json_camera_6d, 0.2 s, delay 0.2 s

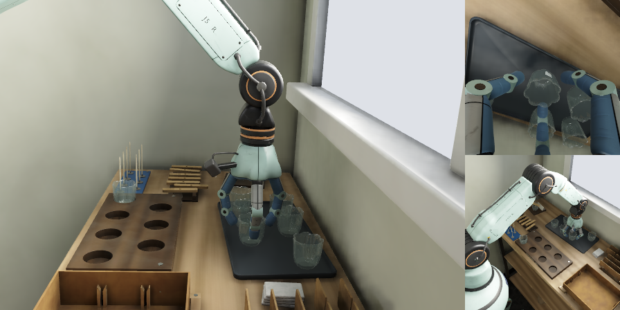R 36 122 879, -4 96 26, -5 -27 96, 60, tips 0 -38 146, 33 19 147, -33 19 147. Base. Camera 390, 4 -96 -26
{"arm": {"position": [0.036, 0.122, 0.879], "rotation": [-0.998, -0.028, -0.064, -0.054, -0.266, 0.963], "gripper": 0.060, "thumb": [0.000, -0.038, 0.146], "index": [0.033, 0.019, 0.147], "middle": [-0.033, 0.019, 0.147]}, "base": [0.000, 0.000, 0.000]}

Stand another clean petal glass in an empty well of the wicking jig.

{"arm": {"position": [0.035, 0.122, 0.879], "rotation": [-0.998, -0.027, -0.064, -0.054, -0.265, 0.963], "gripper": 0.050, "thumb": [0.000, -0.033, 0.146], "index": [0.029, 0.016, 0.147], "middle": [-0.028, 0.016, 0.147]}, "base": [0.000, 0.000, 0.000]}
